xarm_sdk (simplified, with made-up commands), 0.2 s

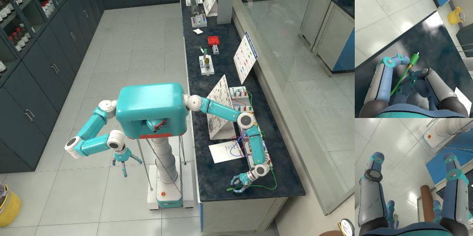R 401 -120 1176, 0 0 -100, 0 100 0, 126, tips 0 -73 123, 72 0 123, 0 72 123, -72 0 123. L 438 471 879, 12 -70 -70, 14 -69 71, 0, tips 0 -18 96, 20 0 123, 0 17 67, -20 0 123. Base. Camera 1050 222 2226, -67 -5 -74, 3 100 -8
right.set_servo_cartesian([401.1, -120.4, 1175.7, 180.0, -0.1, -180.0])
right.set_gripper_position(850)
right.move_thumb(0.0, -72.6, 123.2)
right.move_index(72.4, 0.0, 123.3)
right.move_middle(0.0, 72.4, 123.3)
right.move_ring(-72.4, 0.0, 123.3)
left.set_servo_cartesian([438.0, 470.6, 879.0, 134.7, 0.7, 10.6])
left.set_gripper_position(0)
left.move_thumb(0.0, -17.6, 95.6)
left.move_index(19.8, 0.0, 123.0)
left.move_middle(0.0, 16.5, 67.4)
left.move_ring(-20.2, 0.0, 123.2)
base.move(0.0, 0.0, 0.0)

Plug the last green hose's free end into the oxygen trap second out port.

right.set_servo_cartesian([400.9, -120.4, 1175.8, 180.0, -0.1, -180.0])
right.move_thumb(0.0, -72.5, 123.2)
left.set_servo_cartesian([438.5, 468.4, 867.6, 134.6, 0.7, 10.6])
left.move_thumb(0.0, -23.3, 85.2)
left.move_index(19.7, 0.0, 123.0)
left.move_middle(0.0, 17.2, 77.8)
left.move_ring(-20.1, 0.0, 123.3)
